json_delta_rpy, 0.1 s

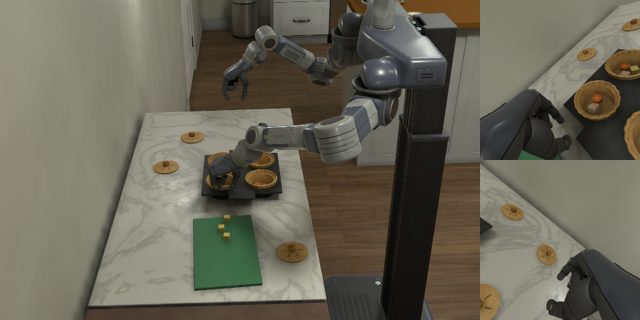R 463 -314 153, 0 0 -100, 100 0 0, 21, tips 15 21 125, 16 72 125, 6 43 74, -10 40 66, -21 39 60. L 489 169 82, 2 -15 -99, -95 31 -7, 11, tips 15 -29 124, 15 -66 126, 6 -44 74, -10 -40 66, -22 -39 59. Base. Camera 408 1669 1021, 2 -87 -49, -100 -1 -3

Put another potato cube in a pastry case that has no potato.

{"left": {"position": {"x": -0.7, "y": 18.4, "z": -5.2}, "rotation": {"roll": 0.1, "pitch": -0.7, "yaw": 2.1}}}
